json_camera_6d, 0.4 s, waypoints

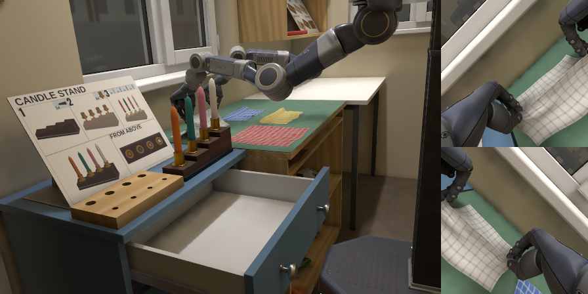R -28 -172 1555, 7 95 29, -94 -4 34, 0, tips 15 35 123, 23 46 124, 6 44 123, -10 43 56, -22 42 51. L -130 -114 1385, 7 95 30, 79 13 -60, 0, tips 16 -34 123, 23 -47 125, 6 -45 124, -10 -43 56, -22 -42 51. Base. Camera 1121, -8 -95 -29
{"right": {"position": [-0.028, -0.172, 1.555], "rotation": [-0.337, 0.295, -0.894, -0.939, -0.039, 0.341], "gripper": 0.000, "thumb": [0.015, 0.035, 0.123], "index": [0.023, 0.046, 0.124], "middle": [0.006, 0.044, 0.123], "ring": [-0.010, 0.043, 0.056], "little": [-0.022, 0.042, 0.051]}, "left": {"position": [-0.130, -0.114, 1.385], "rotation": [0.609, -0.274, 0.744, 0.791, 0.133, -0.598], "gripper": 0.000, "thumb": [0.016, -0.034, 0.123], "index": [0.023, -0.047, 0.125], "middle": [0.006, -0.045, 0.124], "ring": [-0.010, -0.043, 0.056], "little": [-0.022, -0.042, 0.051]}, "base": [0.000, 0.000, 0.000]}

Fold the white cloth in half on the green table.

{"right": {"position": [-0.014, -0.207, 1.535], "rotation": [-0.329, 0.296, -0.897, -0.942, -0.034, 0.335], "gripper": 0.000, "thumb": [0.018, 0.063, 0.111], "index": [0.018, 0.033, 0.118], "middle": [0.004, 0.033, 0.116], "ring": [-0.010, 0.043, 0.056], "little": [-0.022, 0.042, 0.051]}, "left": {"position": [-0.114, -0.147, 1.364], "rotation": [0.610, -0.275, 0.743, 0.790, 0.131, -0.599], "gripper": 0.000, "thumb": [0.019, -0.061, 0.112], "index": [0.018, -0.032, 0.117], "middle": [0.004, -0.033, 0.116], "ring": [-0.010, -0.043, 0.056], "little": [-0.021, -0.042, 0.051]}, "base": [0.000, 0.000, 0.000]}
